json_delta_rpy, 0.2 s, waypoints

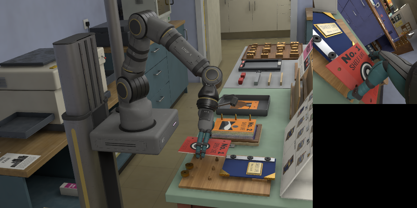R 390 -258 57, -12 -2 -99, 0 -100 2, 81, tips 14 -19 98, 18 99 98, 3 97 103. Base. Camera 635 -1274 588, -34 88 -34, 94 32 -10

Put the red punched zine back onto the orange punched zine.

{"arm": {"position": {"x": 13.6, "y": 48.3, "z": 17.8}, "rotation": {"roll": 0.2, "pitch": 0.2, "yaw": 0.0}, "thumb": {"thumb_x": -1.5, "thumb_y": 1.5, "thumb_z": 0.7}, "index": {"index_x": -0.3, "index_y": -4.1, "index_z": 1.3}, "middle": {"middle_x": 0.2, "middle_y": -6.8, "middle_z": 1.1}}, "base": {"forward": 0.0, "left": 0.1, "turn_left": 0.0}}
